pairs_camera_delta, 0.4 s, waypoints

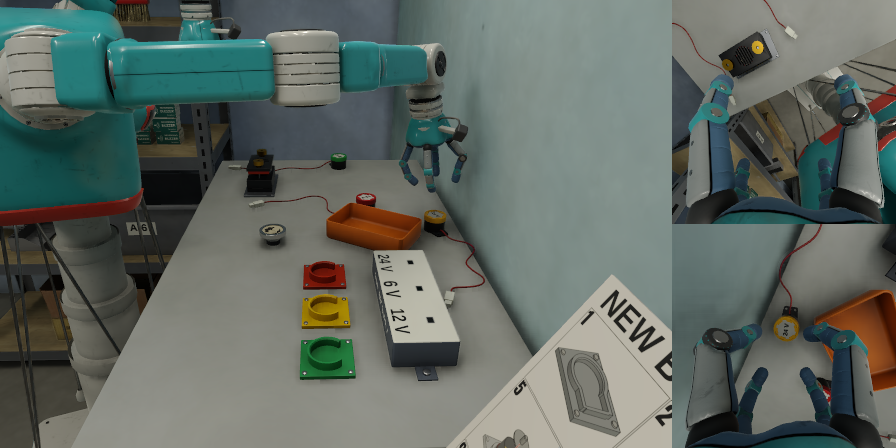R 188 -88 935, 19 87 45, -94 3 33, 63, tips 0 -40 123, 36 0 123, 0 36 123, -36 0 123. L -279 -296 1028, -1 90 44, 37 41 -83, 126, tips 0 73 123, 73 0 123, 0 -73 123, -73 0 123. Base. Camera 441, 1 -90 -44

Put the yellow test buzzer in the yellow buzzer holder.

R: position x=+13 y=+21 z=+16 rotation rx=-0.4 ry=-2.3 rz=-2.2 grip=+5 thumb thumb_x=+0 thumb_y=-1 thumb_z=+0 index index_x=+5 index_y=+0 index_z=+1 middle middle_x=+0 middle_y=+5 middle_z=+1 ring ring_x=-5 ring_y=+0 ring_z=+1 | L: position x=+0 y=+0 z=+0
